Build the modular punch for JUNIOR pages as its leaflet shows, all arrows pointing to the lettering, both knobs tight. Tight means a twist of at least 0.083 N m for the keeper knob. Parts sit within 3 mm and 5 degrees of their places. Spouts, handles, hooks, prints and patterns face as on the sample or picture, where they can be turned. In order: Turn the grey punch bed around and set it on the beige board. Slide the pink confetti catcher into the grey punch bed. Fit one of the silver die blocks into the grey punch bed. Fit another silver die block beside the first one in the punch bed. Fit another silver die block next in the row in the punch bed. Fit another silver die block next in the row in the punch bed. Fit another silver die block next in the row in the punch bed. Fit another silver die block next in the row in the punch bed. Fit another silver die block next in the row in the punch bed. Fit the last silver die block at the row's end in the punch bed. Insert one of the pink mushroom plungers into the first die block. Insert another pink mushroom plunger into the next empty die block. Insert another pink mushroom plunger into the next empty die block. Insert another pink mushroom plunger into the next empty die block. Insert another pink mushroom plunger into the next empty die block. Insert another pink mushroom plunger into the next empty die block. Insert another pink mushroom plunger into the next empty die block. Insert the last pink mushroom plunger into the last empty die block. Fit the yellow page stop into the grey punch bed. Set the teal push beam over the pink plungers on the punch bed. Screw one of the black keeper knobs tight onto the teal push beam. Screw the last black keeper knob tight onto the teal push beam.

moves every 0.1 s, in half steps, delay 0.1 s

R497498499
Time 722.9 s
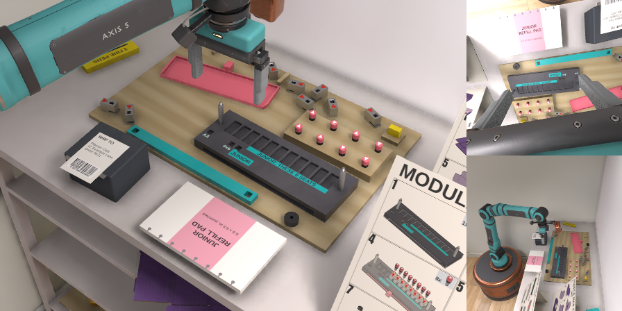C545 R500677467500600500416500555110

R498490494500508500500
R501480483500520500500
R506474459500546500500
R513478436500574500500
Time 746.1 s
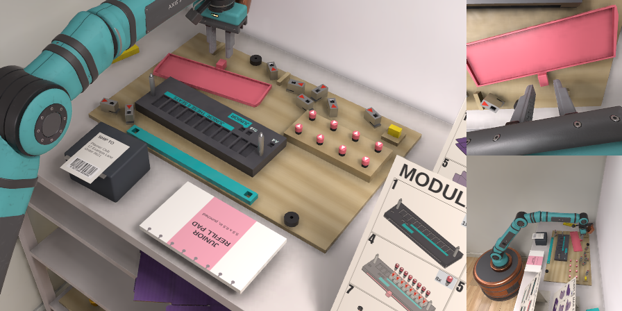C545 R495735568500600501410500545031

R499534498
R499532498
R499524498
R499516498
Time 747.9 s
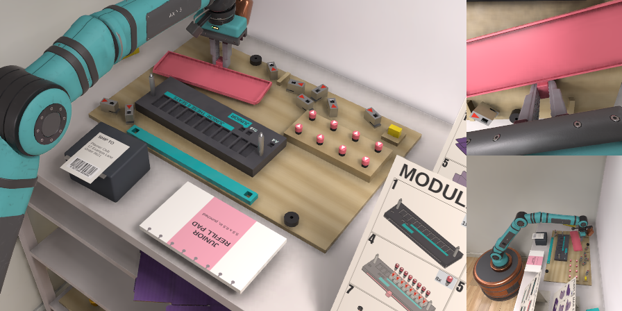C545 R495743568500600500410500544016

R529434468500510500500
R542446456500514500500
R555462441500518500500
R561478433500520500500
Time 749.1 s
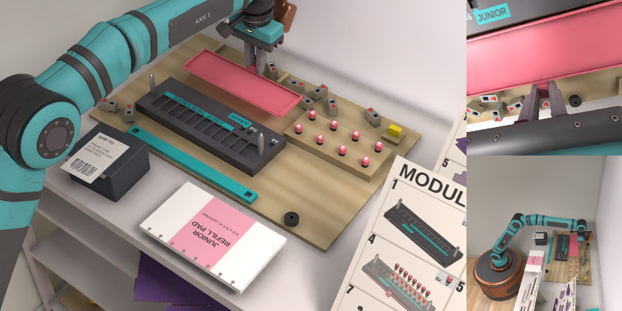C545 R514732548501600500422500562016

hold
R497504500
R497512500
R497524500
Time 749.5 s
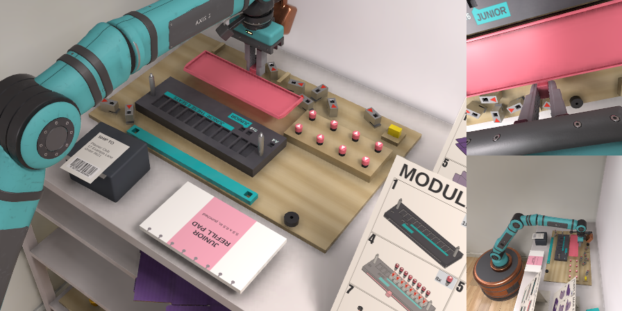C545 R515732548501600500422500563016

R499532498
R499538498
R498538497
R496530498
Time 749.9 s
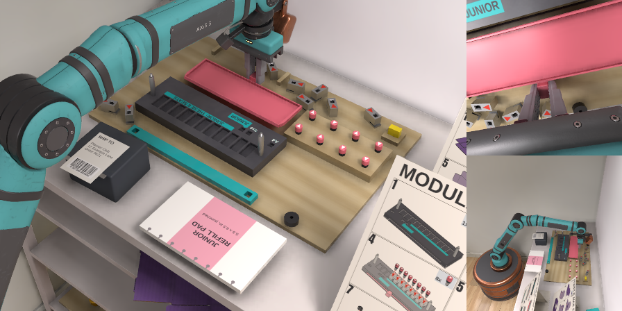C545 R515739548501600500422500563016

R495522497
R494510492
R489504486
R486498483
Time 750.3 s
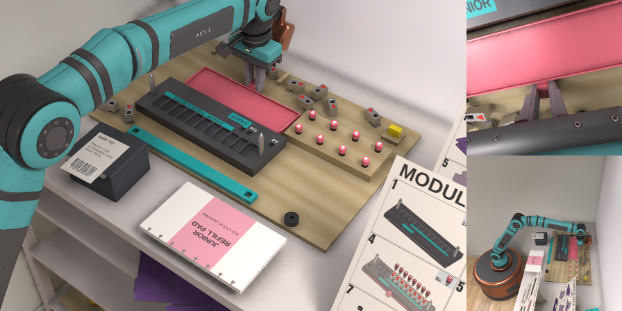C545 R514743547501600500422500563016

R482496481
R478496476
R473498470
R471496464
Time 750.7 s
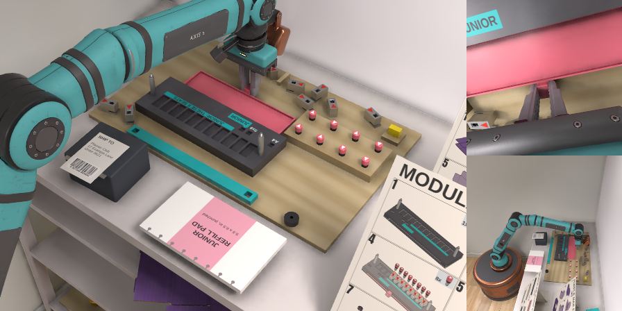C545 R511744544501600500422500563016

R467496459500500500500
R467496459
R469496461
R471496464
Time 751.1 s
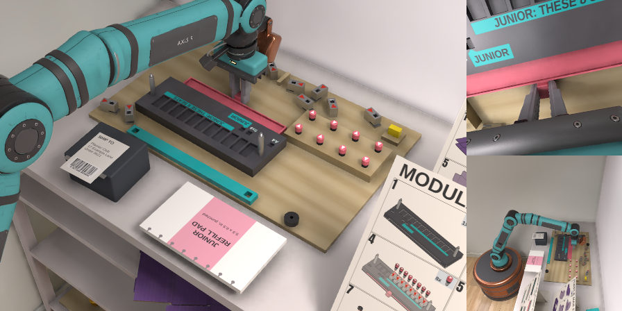C545 R505743537501600501422500563016

R473496470
R477498475
R482498481
R489498486
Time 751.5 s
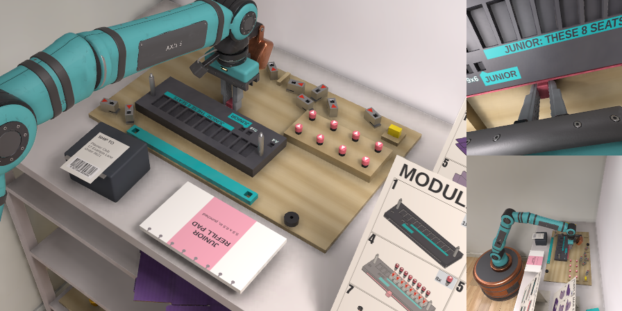C545 R501743532501600500422500563016

R492496491
hold
hold
hold
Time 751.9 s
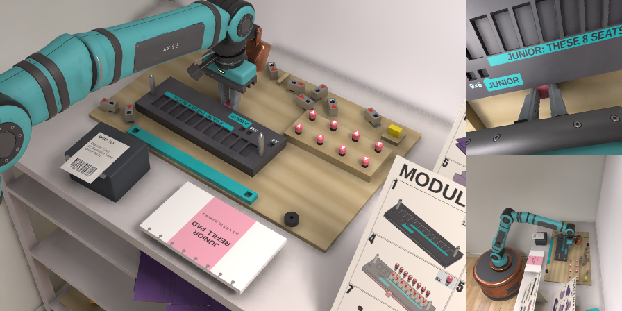C545 R500743530500600500422500563016

R497498500500500500512
hold
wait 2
R499496498
R499490498
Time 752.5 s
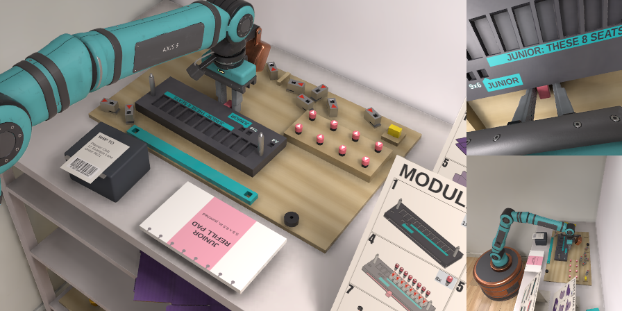C545 R500744530500600500422500563028

R499482498
R499472498
R502462499
R510448500500506500500
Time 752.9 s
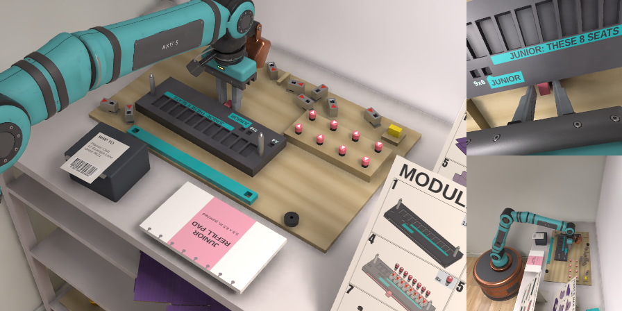C545 R500741530500600500422500563028

R524440498500512500521
R550452498500522500500
R578470496500532500500
R606488495500544500500
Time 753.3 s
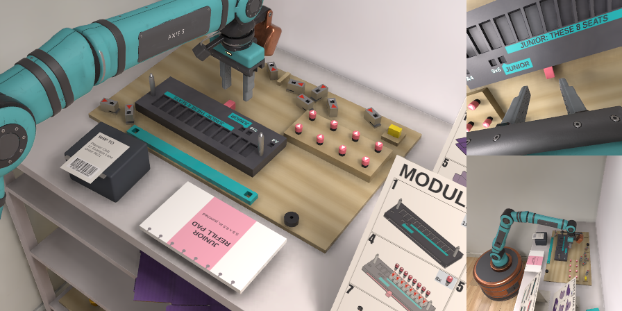C545 R504732530500600500426500568049

R626496494500554500500
R636498494500558500500
R638498495500560500500
R635498494500558500500
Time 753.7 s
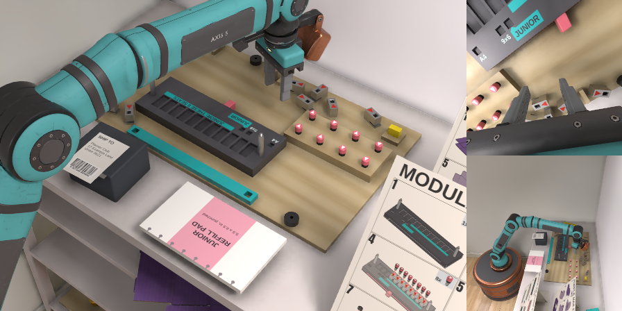C545 R529731529500600500454500589049

R625498495500554500500
R606502494498544499500
R580506496499534498500
R547512498500520498500
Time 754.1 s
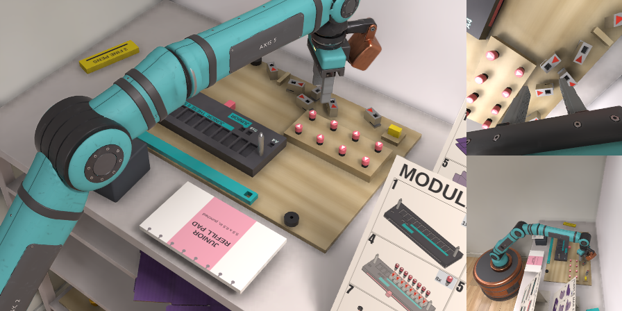C545 R551732528499600500485500599049

R522514499500510498500
R506510499500504500500
hold
R498498500
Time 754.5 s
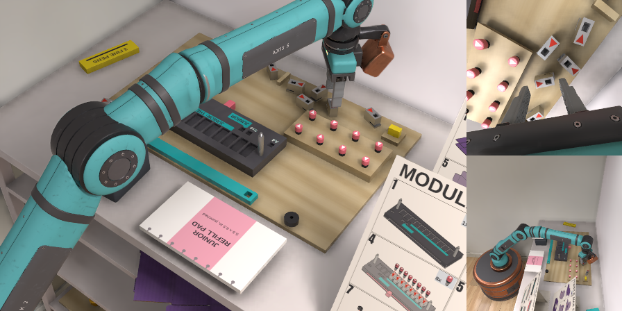C545 R555734528500600500492500600049

hold
hold
R498504500
R498510500500502498500
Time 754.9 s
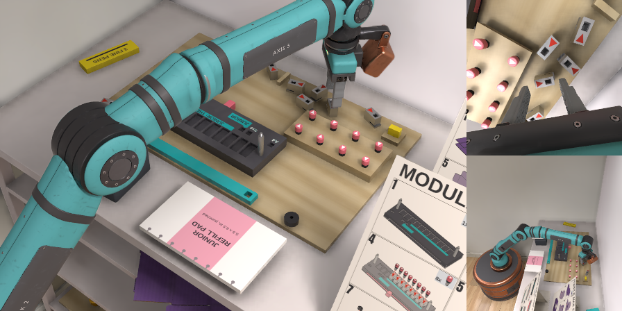C545 R555734528500600500492500600049

R498520500
R498524500
R498526500
R498524500
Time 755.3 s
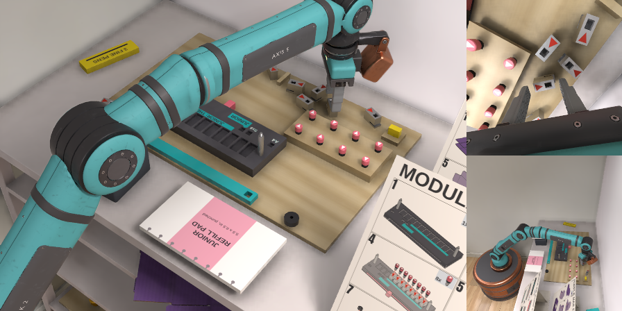C545 R556737528500600500493500600049

R498518500
R496512500
hold
R496498498500500500479
